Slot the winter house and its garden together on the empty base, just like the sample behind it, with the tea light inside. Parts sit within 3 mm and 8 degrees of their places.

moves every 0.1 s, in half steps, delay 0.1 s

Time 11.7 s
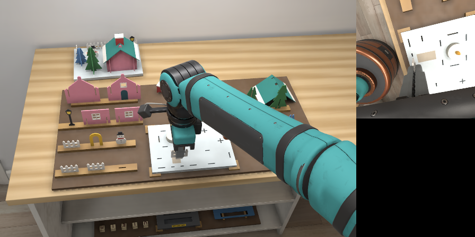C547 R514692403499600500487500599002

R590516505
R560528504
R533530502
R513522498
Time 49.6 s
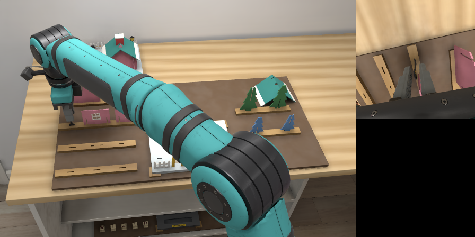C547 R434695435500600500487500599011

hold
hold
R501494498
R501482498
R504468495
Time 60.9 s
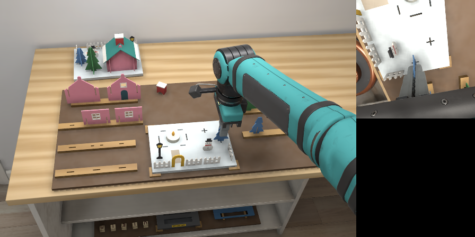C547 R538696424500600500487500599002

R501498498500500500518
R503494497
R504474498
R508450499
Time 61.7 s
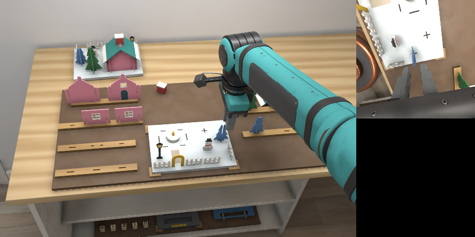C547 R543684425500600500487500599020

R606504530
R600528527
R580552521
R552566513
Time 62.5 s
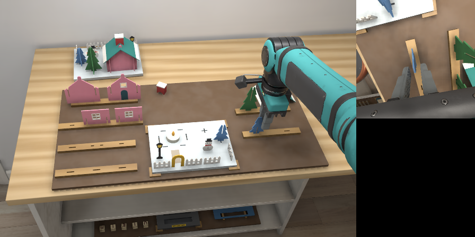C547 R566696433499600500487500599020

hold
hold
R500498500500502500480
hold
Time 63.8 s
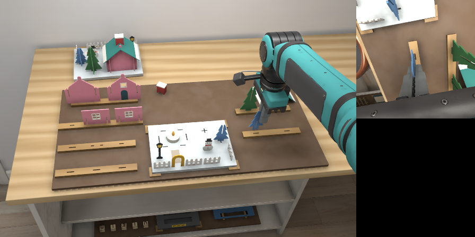C547 R563687432500600501474499596002

R450462491500414500500
R451470490499410502500
R454474490499410502500
R455474491502410501500
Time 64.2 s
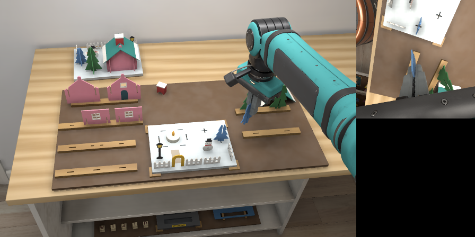C547 R553680430500600500427500568002

R457474489502410501500
R452474488502410501500
R448478487500414500500
R447484489500424500500
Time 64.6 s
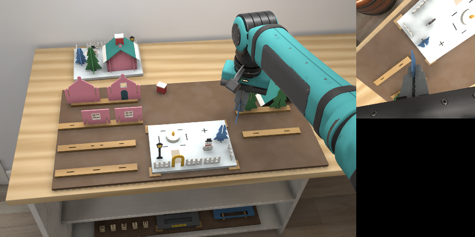C547 R544676429500600500401500516002

R458500491499450502500
R474514494
R490516497
hold
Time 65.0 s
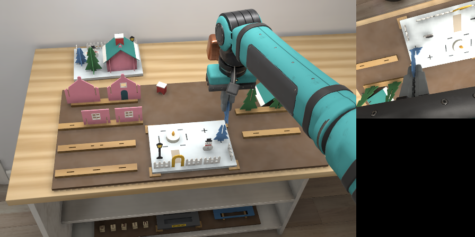C547 R537677427500600500401500487002

hold
hold
R501500498
R501502498
R501512498
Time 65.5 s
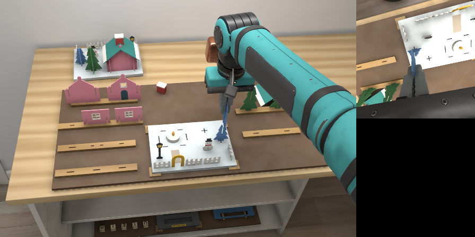C547 R537678427500600500401500487002

R503520497
R503534497
R501542498
R501540498
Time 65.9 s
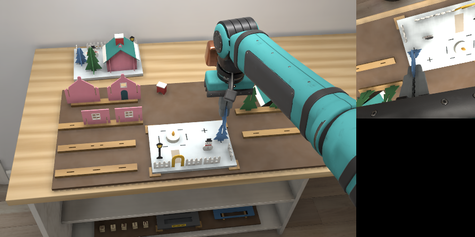C547 R537682427500600500401500487002

R501530498
R503522497
R501516498
R501510498
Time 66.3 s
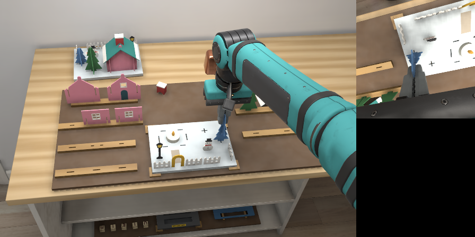C547 R537689427500600500401500487002

hold
hold
hold
R501508498
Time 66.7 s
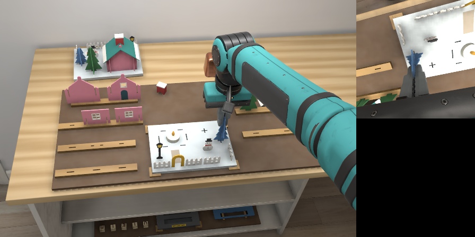C547 R537690428500600500401500487002

R501518498
R501524498
R501522496
R501516496
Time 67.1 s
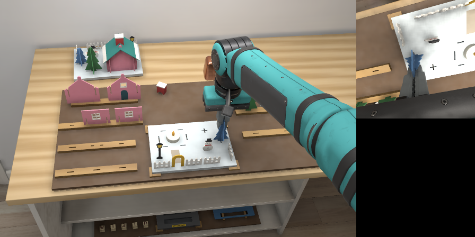C547 R537694428500600500401500487002

R501512498
R501510498
R501510498
hold
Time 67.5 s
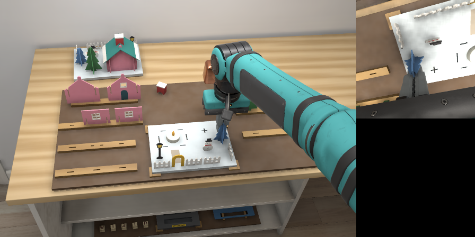C547 R537697428500600500401500487002

hold
R501498498500498500512
R501494498
R501472498
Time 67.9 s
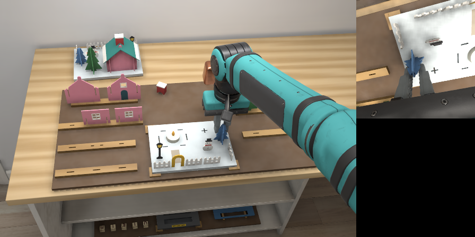C547 R537697428500600500401500487014

R504448498501502498500
R513422509503514500500
R525410524502530501500
R537420540500554500500
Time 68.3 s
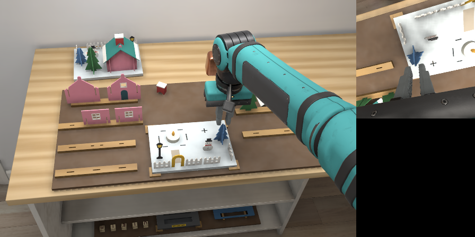C547 R539685429500600501400500495014

R542440546500574500500
R544462548500588500500
R542472543500592500500
R539482541500592500500
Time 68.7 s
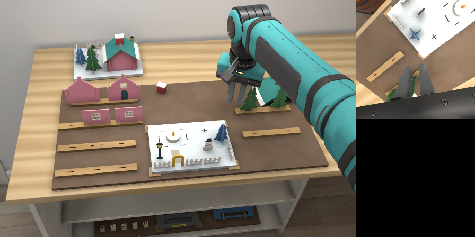C547 R546676438500600500411499546014

R539488541500592500500
R540492539500592500500
R542496543500592500500
R544512548500586500500
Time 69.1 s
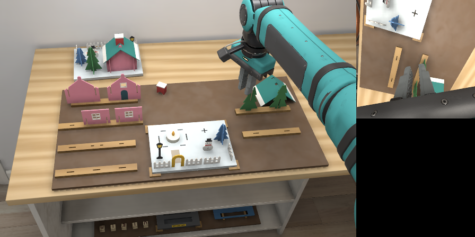C547 R553675446499600500452499588014

R544528548500576500500
R537554537498550499500
R525568524498524499500
R512564510
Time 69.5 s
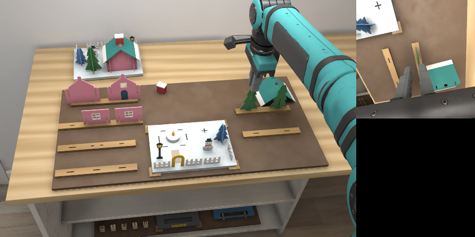C547 R560683454500600500487500599014

R504548501
R500524497
hold
hold
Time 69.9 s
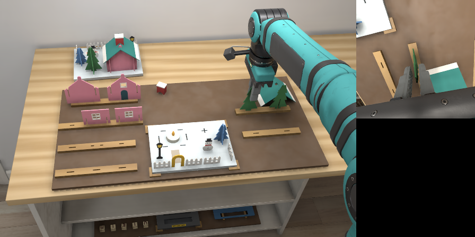C547 R560690454500600500487500599014

hold
R501496498502500501486
hold
hold
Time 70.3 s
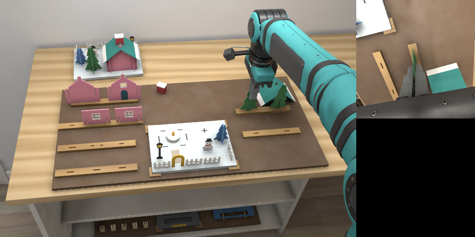C547 R560690454500600500487500599002

hold
R501496498
R501486498
R500472497
R492460491
R479454482
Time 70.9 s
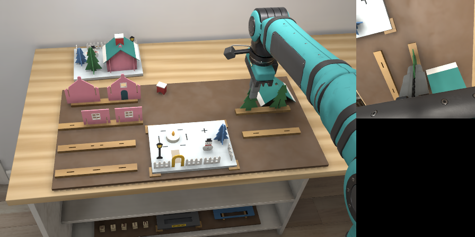C547 R560687454499600500487500599002

R455462467
R433472456
R418484446
R410490439
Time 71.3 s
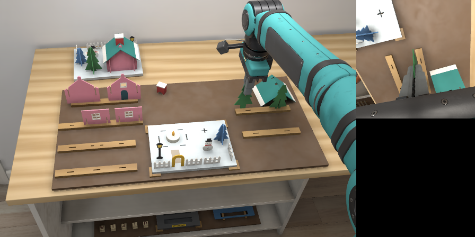C547 R551681448500600500487500599002

R408494438
R410496439
R422506447
R437518457
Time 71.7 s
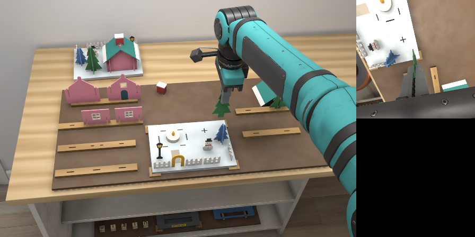C547 R534681437500600501487499599002

R462526473
R482528484
R495518493500500500500
hold
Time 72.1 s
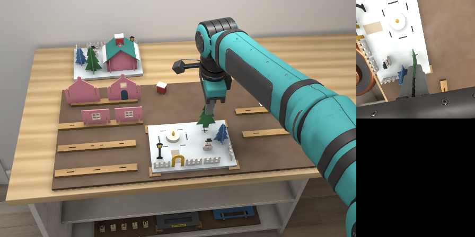C547 R527686433500600500487500599002

hold
hold
R501498498
R501500498
R501504498
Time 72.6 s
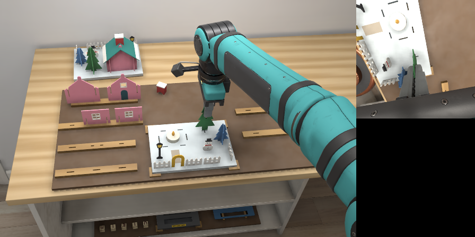C547 R527687433500600500487500599002

R501506498
R503508497
R503508497
R501508498
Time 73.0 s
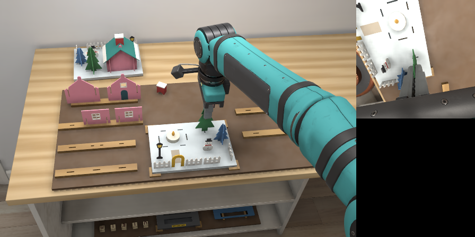C547 R527688433500600500487500599002

R501508498
hold
hold
hold
R501498498500500500518
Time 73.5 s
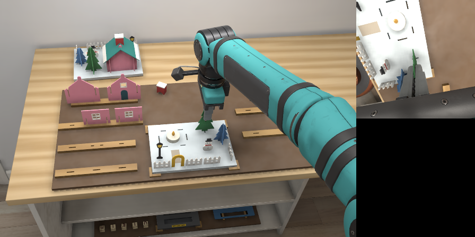C547 R527690433500600500487500599002

R501494498
R501474498
R504450498
R514426502
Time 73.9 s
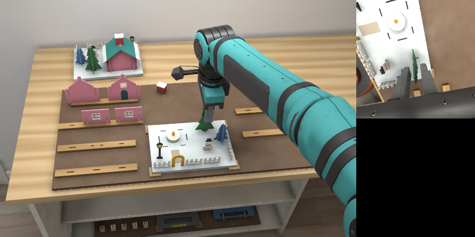C547 R527687433500600500487500599020

R532420509
R561428523
R586448534
R607472544
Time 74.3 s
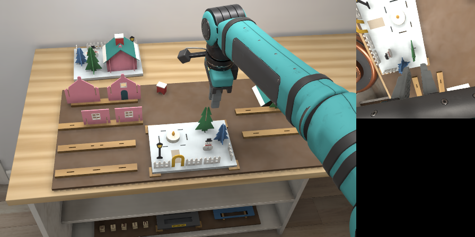C547 R534674436500600500487500599020

R616490546
R620500547
R620504547
R622508548
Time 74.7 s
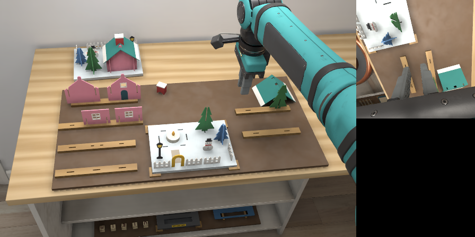C547 R555672445499600500487500599020

R620514547
R614528545
R604544541
R578564532
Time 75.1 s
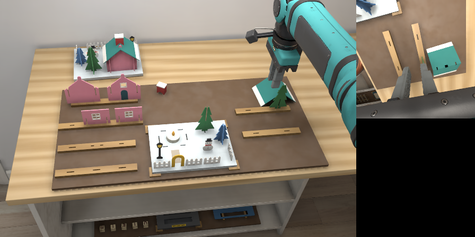C547 R577676454499600500487500599020

R551572520
R525566508
R510548501
R501526498
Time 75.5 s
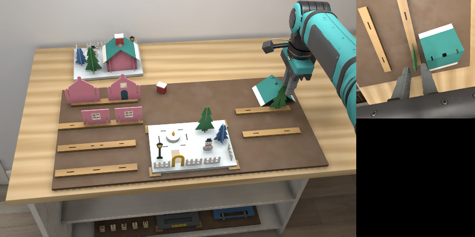C547 R586689458499600500487500599020

hold
hold
hold
R501498498500500500480
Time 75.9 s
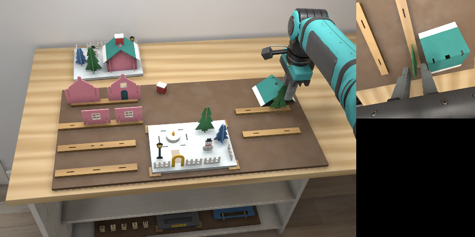C547 R586691458500600500487500599020

hold
hold
hold
R500494497
R500482497
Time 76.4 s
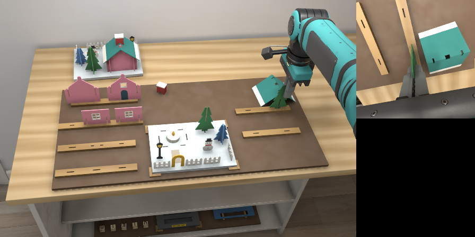C547 R586691458500600500487500599002

R497466497
R482448493500494500500
R462434483500484500500
R433434474500462500500
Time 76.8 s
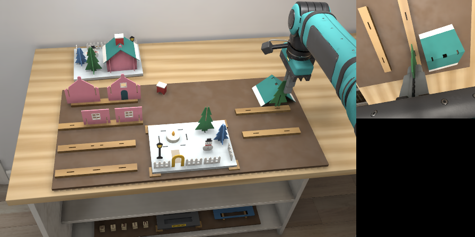C547 R583683457500600500483500599002

R409440465500440500500
R398452463500422500500
R399458461500414500500
R405460464500410503500
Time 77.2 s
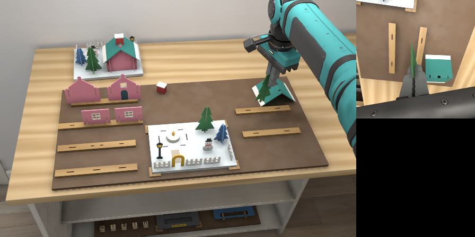C547 R565674450501600500442500581002

R409462465500410503500
R409462465500410503500
R406462465500410500500
R402460461500412500500
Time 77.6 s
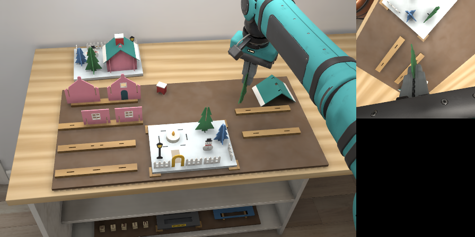C547 R548667444501600500406500535002

R399460461499418502500
R405468464499434502500
R421480470499454502500
R446502477500476503500
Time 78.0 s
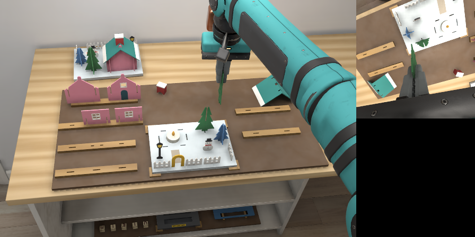C547 R530661438501600500400501491002

R469516487500490503500
R490518494
hold
hold
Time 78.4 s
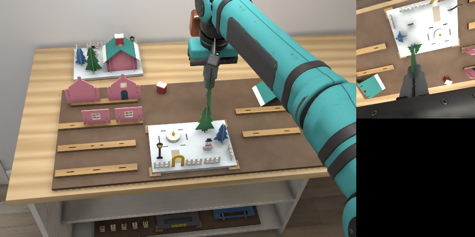C547 R526664436500600500401500487002

hold
R501498498
R502502501
R502510501
R501518498
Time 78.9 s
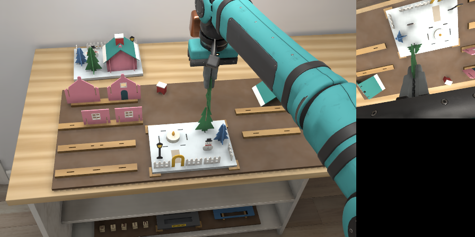C547 R526665437500600500401500487002

R503532497
R503542497
R501546498
R501542498
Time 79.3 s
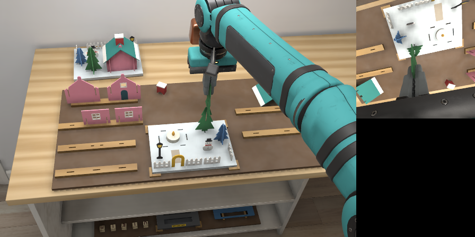C547 R526672437500600500401500487002

R500530497
R503520497
R503512497
R501510498
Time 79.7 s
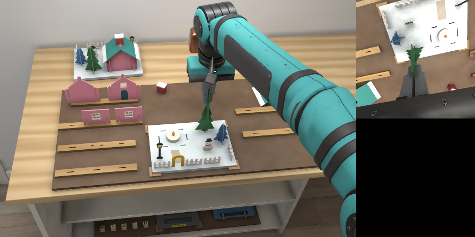C547 R526678436500600500401500487002

R501510498
R500512497
hold
R501502498
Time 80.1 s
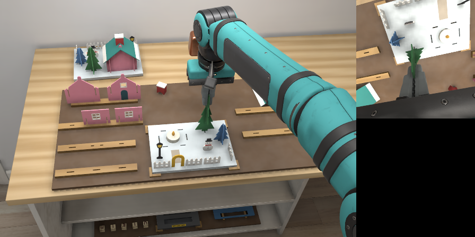C547 R526680436500600500401500487002

hold
hold
hold
R501508496
R501518496
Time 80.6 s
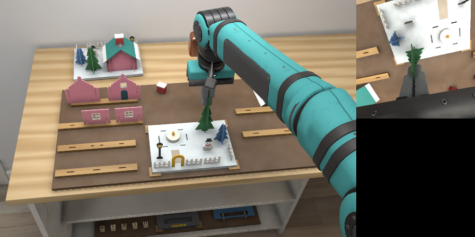C547 R526680437500600500401500487002

R501530496
R503534497
R501530498
R503520497
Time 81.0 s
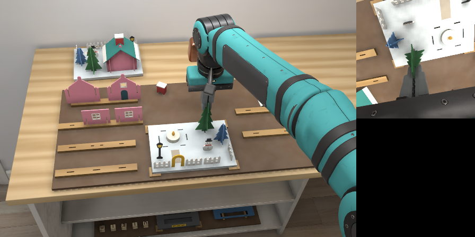C547 R526686436500600500401500487002

R501512498
R501508498
R501508498
R501508498
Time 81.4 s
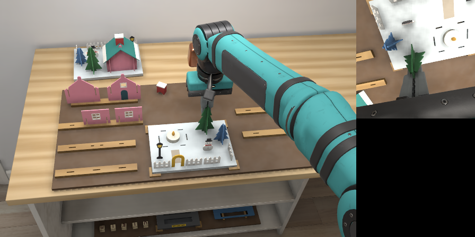C547 R526689436500600500401500487002

hold
hold
hold
R503498497500500500512
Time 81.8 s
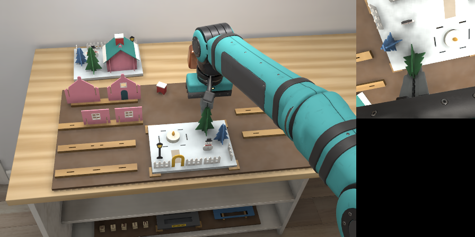C547 R526690436500600500401500487002

R503492497
R503472497
R498448499
R486426504500504500500
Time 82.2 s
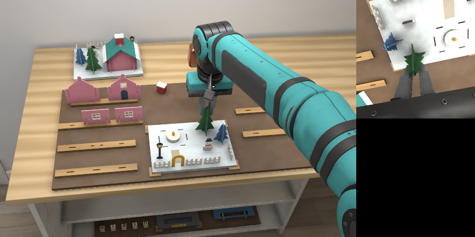C547 R526686436500600500401500487014

R468416512500512500500
R441424526500534500500
R418440538500556500500
R403462543500576500500
